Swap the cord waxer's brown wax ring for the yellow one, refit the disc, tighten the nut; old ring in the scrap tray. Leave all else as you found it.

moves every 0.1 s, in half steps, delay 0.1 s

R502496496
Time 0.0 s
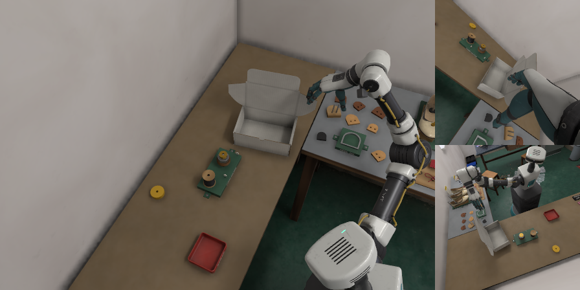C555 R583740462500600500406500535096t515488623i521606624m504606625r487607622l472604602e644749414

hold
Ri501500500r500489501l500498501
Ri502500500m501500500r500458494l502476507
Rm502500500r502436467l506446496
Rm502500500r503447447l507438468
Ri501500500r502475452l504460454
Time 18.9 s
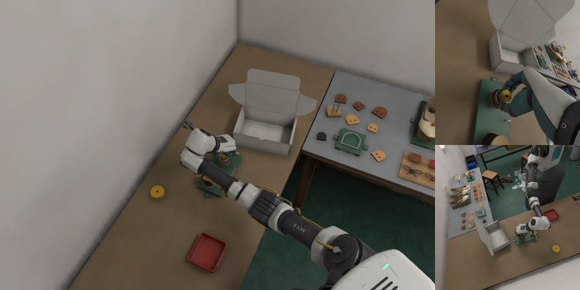C555 R493790447500600500573500568025t516527624i524567626m506567625r490540563l479540557e527756371

R504498500500394500500l501501498
R504498500500382500500t500514496r500500497l501501498
R504498500502376501500
R503498499500374500500m500495498r500501497l500500498
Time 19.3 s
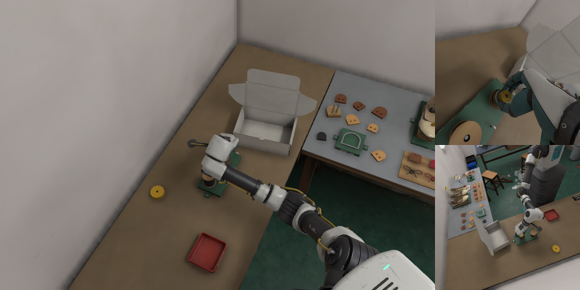C555 R493790447500600500510500600025t516526624i524566626m506566625r490540560l479541554e550765374

R503498499499376502500
R503496499499384502500
R504496497499400502500t499515496r500501498l500501498
R503496499499414502500
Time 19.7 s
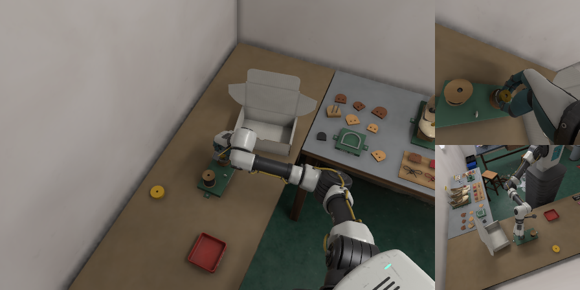C555 R493790446501600501435500576025t516527624i524567626m506567625r490541558l479541553e577751386

R503496499499422502500
R502496501499424502500t500513497m500493498r500501499
R502496501499424502500
R502496501499426502500
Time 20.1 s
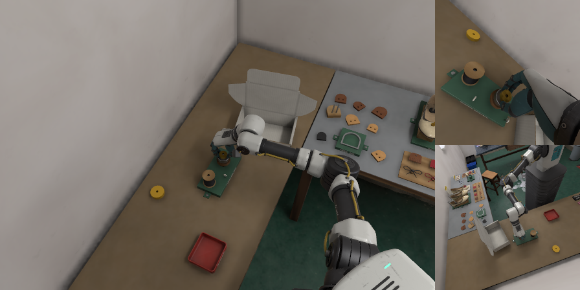C555 R493790446500600501405500532025t514527624i524567626m506568625r490542556l478542551e581740391

R503496499500424500500
R501496498500422500500
R499496497500430500500
R499496497500444500500
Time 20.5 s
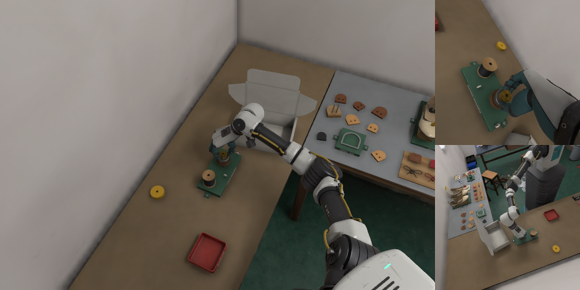C555 R493790447500600500402500482025t514527624i524567626m506567625r490542556l478542551e568743391

R500496496502464501500
R500496496502482501500
hold
R502496496501500498500t501515496r499501500
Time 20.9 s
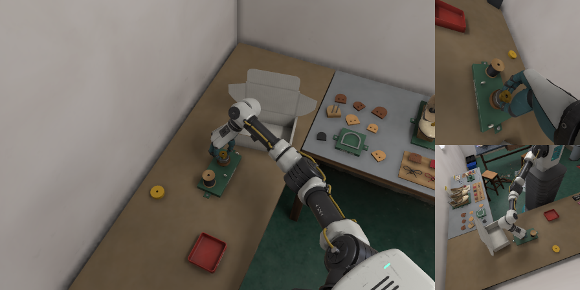C555 R493790447499600500408499461025t514526624i524566626m506567625r490542556l478542551e555742390

hold
hold
R502496496500506500500t501511497i499494498m500496498
R502496496500516500500t500504499i500498499m500499499
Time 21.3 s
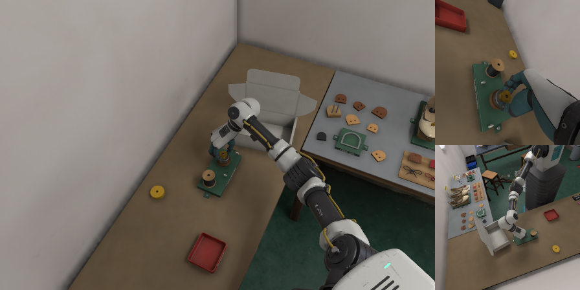C555 R493790447500600500408500461025t514526624i524566626m506566625r490543556l478542551e554742390

R503496499500538500500t500499500i500501500m500501500
R504496500500558500500t500497500i500504500m500503500
R505496498500572500500t501495500i500506500m500506500
R504496497500574500500t501495500i499507500m500506500r501498503l500498504
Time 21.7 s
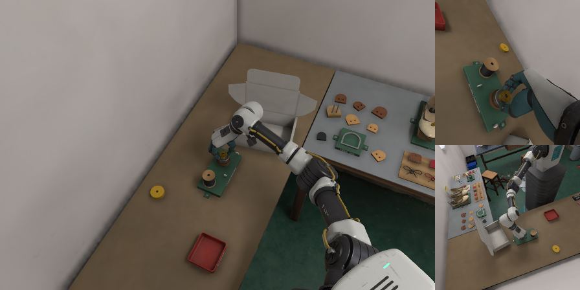C555 R493790447500600500401500488030t514524624i524569626m506568625r490543556l478542551e565744390

R502496496500576500500t501497500i499506500m500503500r501497504l500499503
R502496496500576500500i500502500r500498506l501498506
R500496496500576500500i500499500
R500496496499576502500l500500503
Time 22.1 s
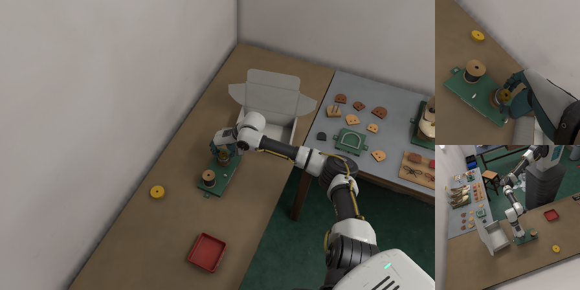C555 R494790447501600500407501537039t515520624i524575626m506573625r490540561l478540556e580740391

R499498497499582502500r500500502l500500502
R499498497500594500500r500500502l500500502
R499498497500608500500t500501500r500500502
R499496497500616500500r500500502
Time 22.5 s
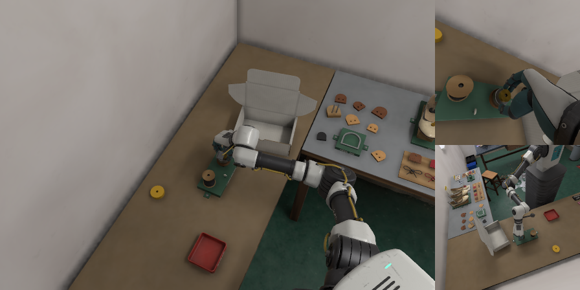C555 R493790447500600500442500581038t515520624i524573626m506573625r490540564l478539559e580748387

R499496497501620498500
R497496496499622497500
R496498494499620497500
R496498494499618497500
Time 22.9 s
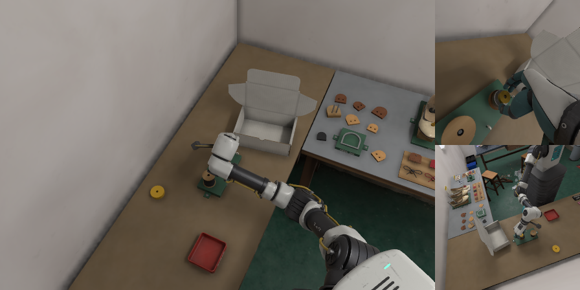C555 R494790447499600500518500598037t515521624i524573626m506573625r490540566l478539559e556764376

R499496493499610497500
R499494493498598499500
R501496494498582499500
R500496496498558499500
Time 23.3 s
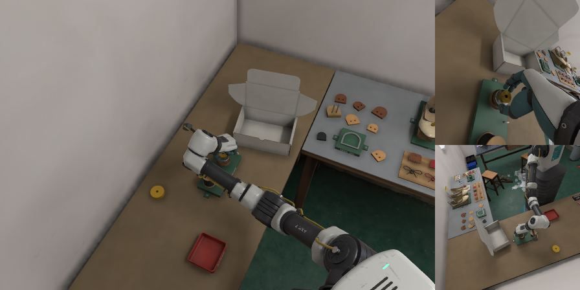C555 R493790447499600500577500563037t515521624i524573626m506573625r490540566l478539559e530758371

R502496496499538497500
R502494496500518500500
hold
hold
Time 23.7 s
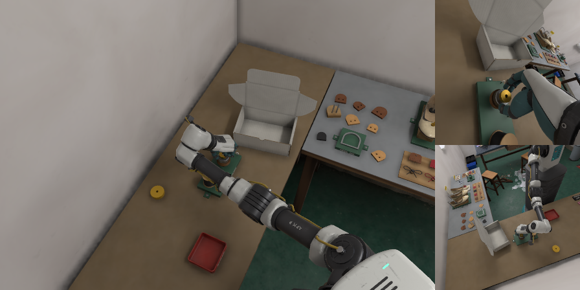C555 R493790447500600500590500544037t515521624i524573626m506573625r490540566l478539559e520748371

R502496496500500500500
hold
hold
R502496496
Rt500505500i500494500m500490500
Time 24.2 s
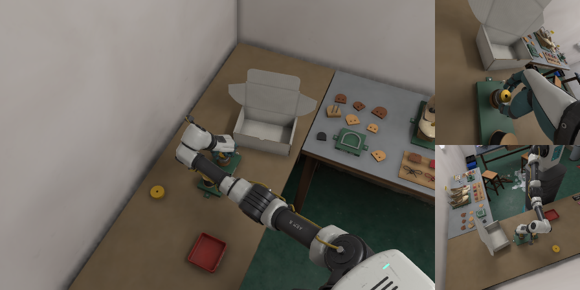C555 R493790447500600500590500543037t515521624i524573626m506573625r490540566l478539559e520748371

R504496497500496500500
R504496497500494500500t500505500i500494500m500495500
R502496496500490500500t500504500i500494500m500501500
R502496496500484500500t500505499i500497499m500497499
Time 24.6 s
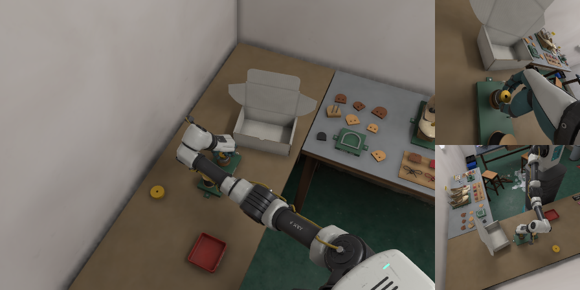C555 R493790447500600500589500546028t515524625i524567626m506567626r490540566l478539559e521749371

R502498496500472500500t501509498i499495498m500494498r500501498l501500498
R502498496500452500500t500507498i499496498r500500497
R502496496502428501500t500508498i499495499l501500497
R504496497502410501500t500509498r500500497
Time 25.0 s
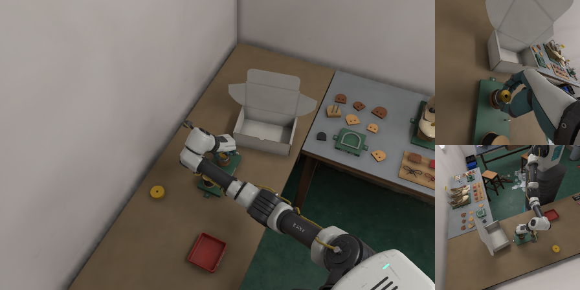C555 R493790447500600500576500565026t516526624i523567625m506566625r490540564l479539558e526755371

R503498499502396501500r500500497l501500498
R504498500500384500500l500500498
R503496499500378500500t499511497i500494498m500495498r500500497l500500498
R503496499499376502500t499513497m500494498l500500498
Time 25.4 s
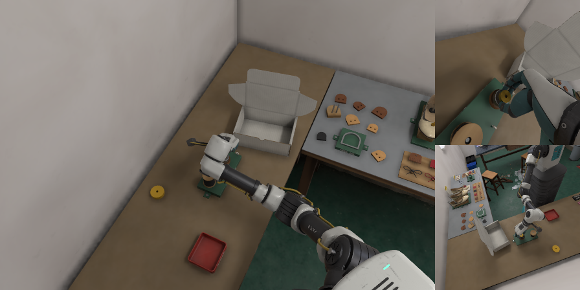C555 R493790447501600500515499599026t516526624i523567626m506565625r490540561l479540555e548765374

R503496499499376502500i499493498r500501497l500501498
R504496497499376502500l500501498
R502496496499392502500r500501498l500501498
R501496498499410502500t498512497r500501499
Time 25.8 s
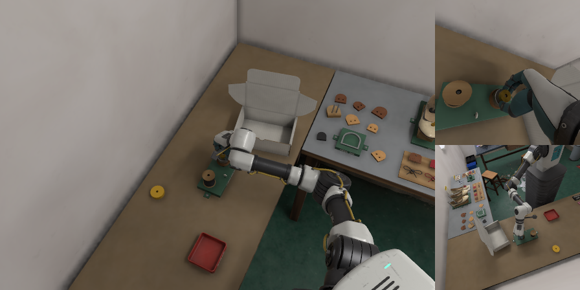C555 R493790447501600501437500578025t516527624i523568625m506566625r490541558l479540552e576752385

R501496498499422502500
R503496499499426502500
R503496499499426502500t500511497m500492497r499501499l500501499
R503496499497426501500
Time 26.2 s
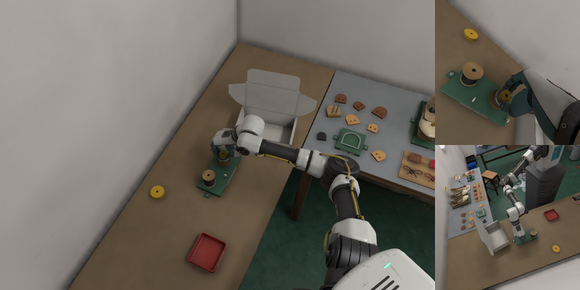C555 R493790447501600501406500535025t514527624i523567625m506567625r490541557l478541551e581740391

R503496499498424499500
R501496498500422500500
R502496496500424500500
R501496494499440502500t499508498i500493498m500494498r500501500
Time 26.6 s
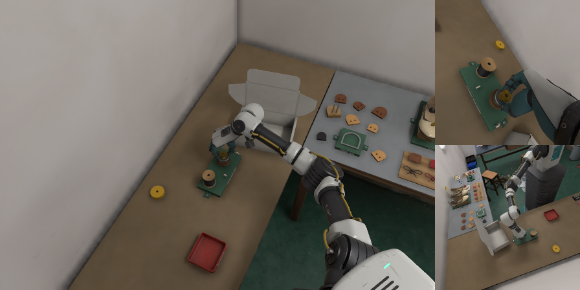C555 R493790447500600500401500485025t515527624i523567625m506566625r490542556l478542551e569743391

R501496494500458500500t499507498i500494498
Ri500495499m500495499
hold
R504494496500500500500t500509498m500496499
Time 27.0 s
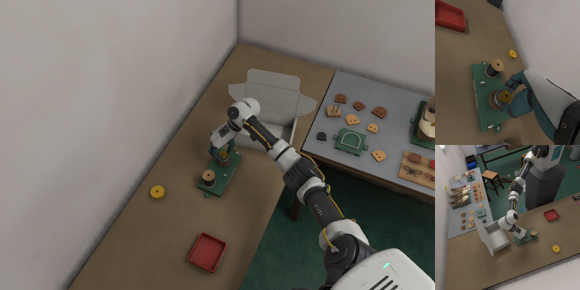C555 R493790447500600500408500462026t514525624i524566625m506565625r490543556l478542551e554742390

hold
Rt501511498i499495499m500495498
hold
R503496495500504500500t500505499i500498499m500498499
R502496496500510500500t500499500i500501500m500501500
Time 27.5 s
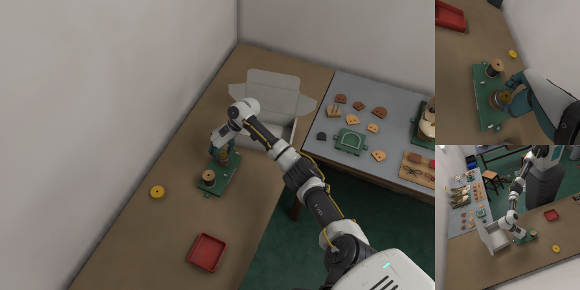C555 R493790447500600500408500462025t514526624i524566625m506566625r490543556l478542551e554742390

R504496497500530500500t500497500i500503500m500503500
R505496498502552501500t500495500i500505500m500504500
R506496496501568498500m500504500
R504496497500574500500t500498500
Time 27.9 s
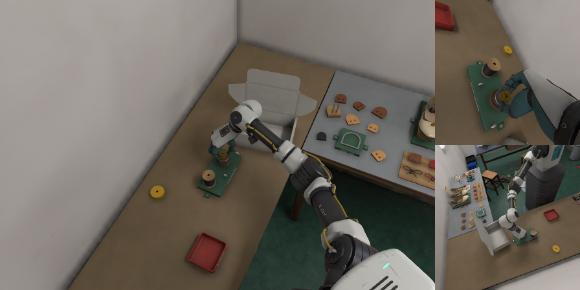C555 R493790447500600500402500479031t514523624i524569625m506569625r490543556l478542551e563744390

R500496496500576500500
R500496496499576502500i500501500m500501500
R500496496499576502500t501500500m500502500r500498503l500498504
R499496497501578503500r500498506l500499503
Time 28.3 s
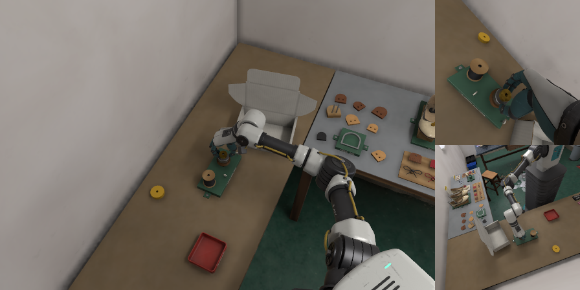C555 R494790447501600500404501528036t514521624i524572625m506571625r490543556l478542551e579741391

R499496497500582500500r500500505l501498506
R499496497500594500500r500500503l501500504
R499496497500606500500r500500502
R499498497500616500500r500500502l500500502
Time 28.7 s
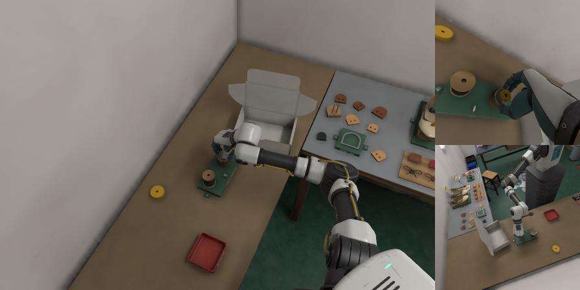C555 R493790447500600500432500574037t515521624i524573625m506573625r490542562l478540556e580747388

R499498497500618500500r500500502l500500502
R497498496499620497500r500500502
R498496495499620497500
R497496492497618496500r500500501l501499501
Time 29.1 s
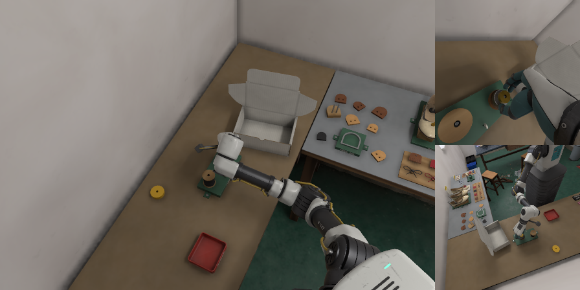C555 R494790447499600500503500600037t515521624i524573625m506573625r490541564l478540559e557764377

R499496493499612497500r500499501
R498496495499600497500
R500496496499582497500r500499501
R500496496498558499500
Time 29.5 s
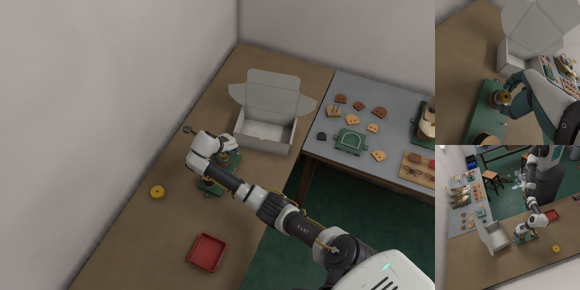C555 R493790447499600500570500571037t515521624i524573625m506573625r490541565l479539560e531758371

R503496495500538500500
R503496495500520500500
hold
hold
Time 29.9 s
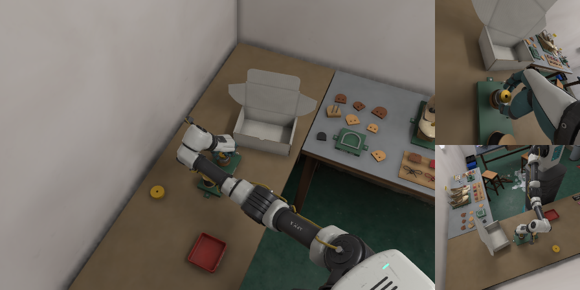C555 R493790447500600500588500547037t515521624i524573625m506573625r490540566l479539560e521750371

hold
R501494498500496500500t500505500i500494500m500495500
R501494498500494500500t500510500i500490500
R504496497500492500500i500495500m500495500
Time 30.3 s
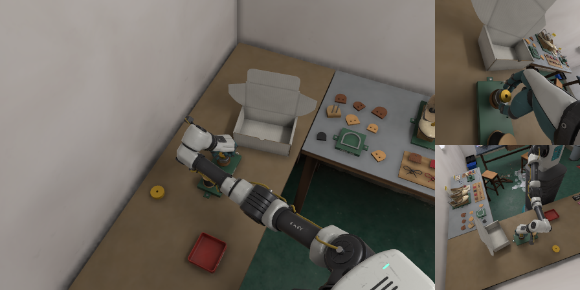C555 R493790447500600500588500547033t515523624i524570625m506571626r490540566l479539560e521749371

R504496497500488500500t500503500i500498500m500495500
R504496497500478500500t500498500i499500500m500494500
R504496497500462500500t500505499i499495499m500498499
R504498497502436501500t500511497i499493498m500497498r500500497l500500498
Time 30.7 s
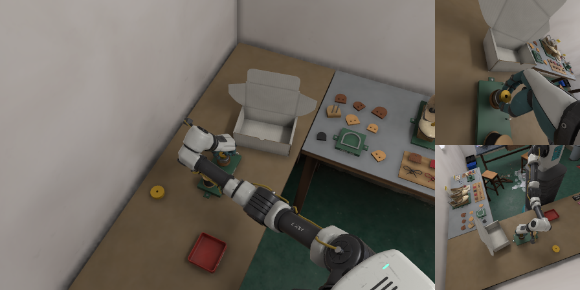C555 R493790447500600500582500557027t515525625i524568626m506566626r490540566l479539560e523752371

R502498496502414501500t500513497l501500497
R503498499502396501500m500497499r500500497
R504496500500386500500t500513497i499494499m500496499r500500497l501501497
R504496500500378500500t501514497i499493499r500500497
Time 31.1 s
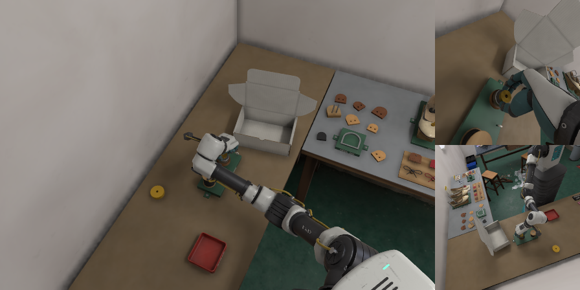C555 R493790447500600500537500593025t515526624i524566625m506566625r490540563l479539557e540763372

R504496500500374500500t501516496i499492498m500495498l500500498
R504496500499376502500t500516496i499492498r500500497l500500498
R503496499499378502500t499515496l500500498
R503496499499390502500r500501497l500501498
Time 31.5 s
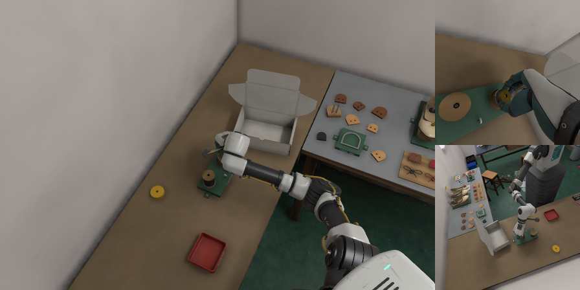C555 R493790447501600500457500590024t517527624i524566626m506566625r490540559l479539554e570758382

R503496499499406502500
R503496499499418502500
R503496499499424502500r500501499l500501499
R502496501499424502500
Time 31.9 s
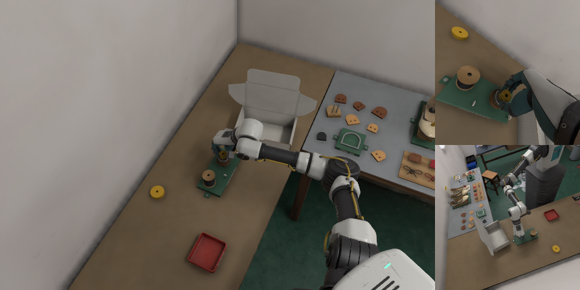C555 R493790446501600500412500548024t515528624i524567626m506567625r490541557l479540552e582742390

R502496501499426502500
R503496499500424500500r499501499l500501499
R501496498500424500500
R501496498500424500500
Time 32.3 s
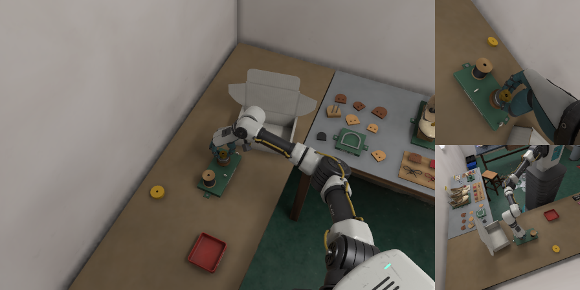C555 R493790447500600501400500500024t515528624i525567626m506567625r490542556l478542551e574742391

R499496497499438502500
R500496496500456500500
R500496496500476500500
hold
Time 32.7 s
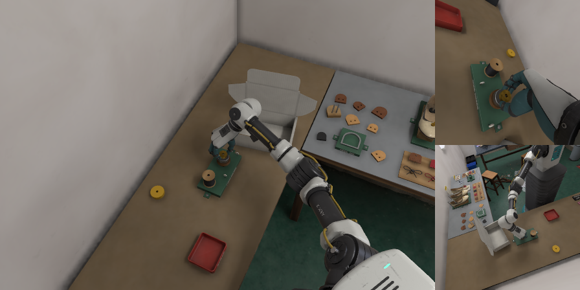C555 R493790447500600500407500463024t515528624i524567626m506566625r490542556l478542551e557743390

hold
hold
R502496496500508500500t500508498i499495499m500497499
R502496496500516500500t500501500i500499500m500499500
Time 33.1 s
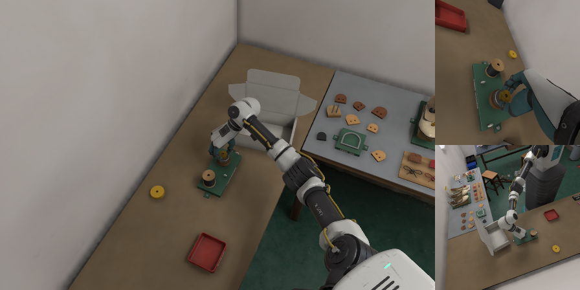C555 R493790447500600500408500461024t515527624i524566626m506566625r490542556l478542551e554742390

R504496497501538498500t500498500i500502500m500502500
R504496497501558498500t500496500i500504500m500504500
R504496496500572500500t500495500i500507500m500507500r500499502l500499501
R504496496499574502500i499506499r500499504l501498503
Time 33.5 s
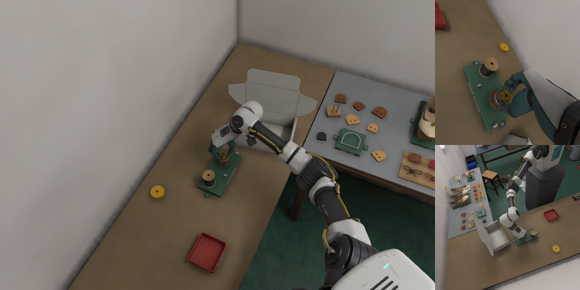C555 R493790447501600501401501488030t515524624i525570626m506569625r490542556l478542551e565744390

R502496496499576502500i499503500m500503500l501498506
R500496496500576500500i499500500r500499506l500499504
R499496497500576500500l500500502
R499498497499574502500r500499504l500500502
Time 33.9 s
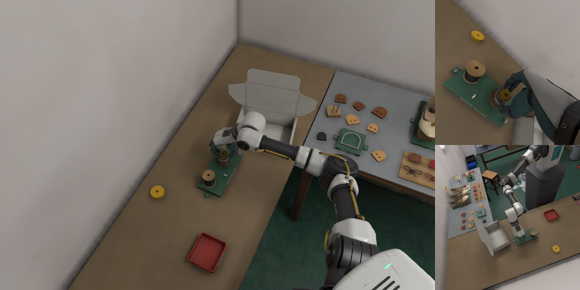C555 R494790447501600500407501537038t515521624i524574626m506573625r490540562l478540556e580740391

R501498498499582502500
R500498496500596500500r500500502
R499496497500608500500l501500502
R497496496500614500500
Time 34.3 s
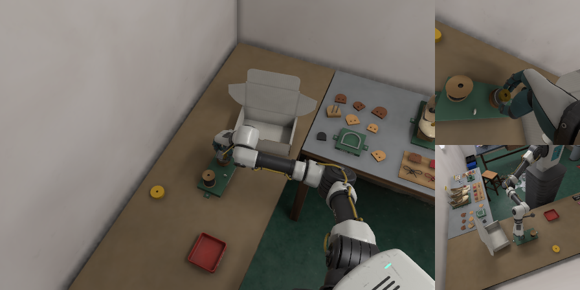C555 R494790447500600500442500582038t515521624i524573626m506573625r490540565l478540558e580748387

R499496497501618498500r500500501
R498498495499618497500l500499501
R498498495499618497500
R498498495499616497500
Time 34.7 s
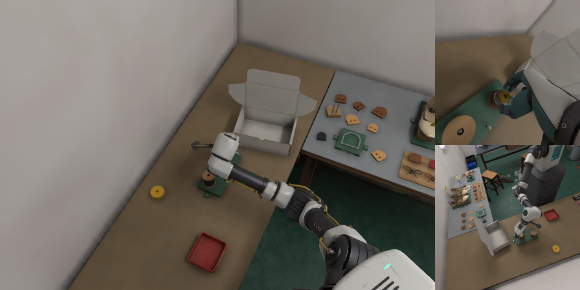C555 R494790447499600500517500599038t515521624i524573626m506573625r490540566l478539560e556764376

R498496495499610497500
R499494493499594497500
R499494493498574499500
R501496494498552499500
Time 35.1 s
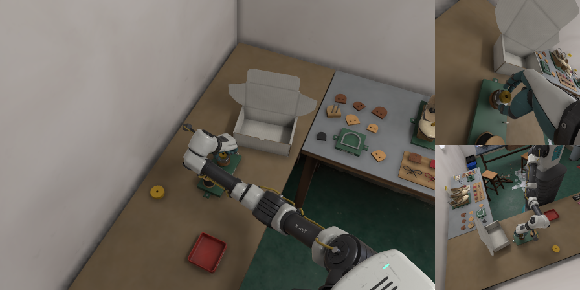C555 R493790447500600500576500566038t515521624i524573626m506573625r490540566l478539560e530758371

R502496496500530500500
R502496496501514498500
hold
R502496496500500500500
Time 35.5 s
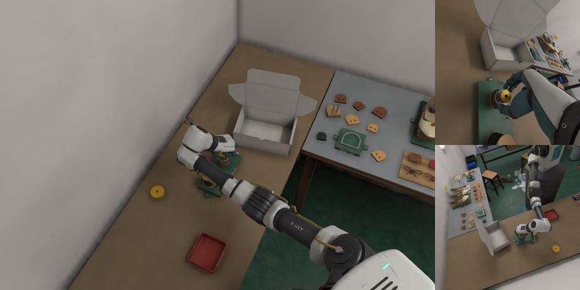C555 R493790447500600500587499550038t515521624i524573626m506573625r490540566l478539560e522751371

hold
hold
R501494498500498500500t500505500i500494500m500496500
R501494498500496500500m500490500
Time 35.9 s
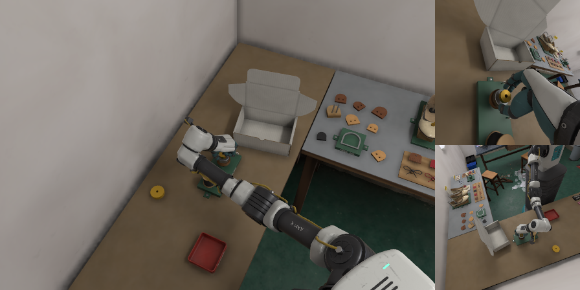C555 R493790447500600500587500550038t515521624i524573626m506573625r490540566l478539560e522751371

R501494498500492500500t500505500i500494500
R504496497500488500500t500505500i500494500m500495500
R502496496500476500500t500502499i500498499m500499499
R502498496500462500500t501508498i500496499m500497498r500501498l501500499
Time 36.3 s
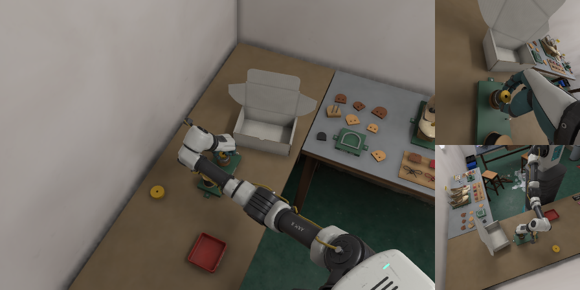C555 R493790447500600500583500555027t515525625i524566626m506567626r490540566l478539560e523752371

R502498496499436502500t500511497i499496498m500496498r500500497l501500497
R503498499499412502500t500510498i499495499
R504498500501392503500t500510498i499494499m500495499r500500497
R504496500502384501500r500500497l501501497
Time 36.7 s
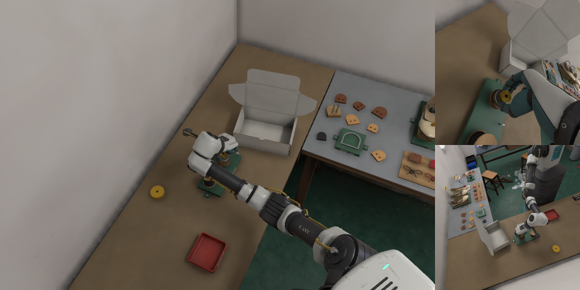C555 R493790447500600500550500587026t516526624i523566625m506566625r490540563l479539557e536761371

R504496500502378501500t500512497
R503498499500376500500t499514496i499494498m500495498r500500497
R504498497499378502500t499515496m500495498r500501497l500500498
R504498497499382502500i499493498l500500498
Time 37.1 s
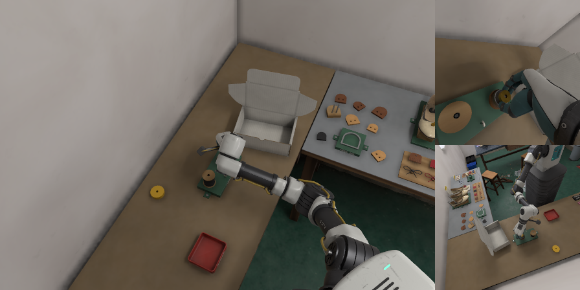C555 R493790447501600501471500596025t516526624i524566625m506565625r490540560l479540555e564761379

R503496499499392502500r500501497l500500498
R503496499499408502500t498512497i499491498m500493498l500501498
R503496499499422502500
R503496499497426501500
